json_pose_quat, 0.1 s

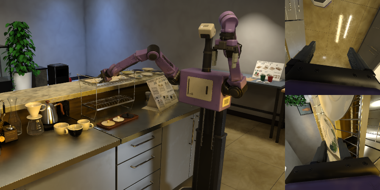R 386 -763 317, -1 -87 -50, 0 50 -87, 34. L 484 329 581, 0 0 -100, 0 100 0, 94. Base. Camera 1759 932 773, -72 -64 -26, -67 74 3
{"right": {"position": [0.386, -0.763, 0.317], "rotation": [0.006, -0.003, -0.865, 0.502], "gripper": 0.034}, "left": {"position": [0.484, 0.329, 0.581], "rotation": [0.000, 0.000, -1.000, 0.000], "gripper": 0.094}, "base": [0.000, 0.000, 0.000]}

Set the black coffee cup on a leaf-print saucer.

{"right": {"position": [0.389, -0.739, 0.362], "rotation": [0.013, -0.001, -0.867, 0.498]}, "left": {"position": [0.483, 0.330, 0.581], "rotation": [0.000, -0.001, -1.000, 0.000]}}
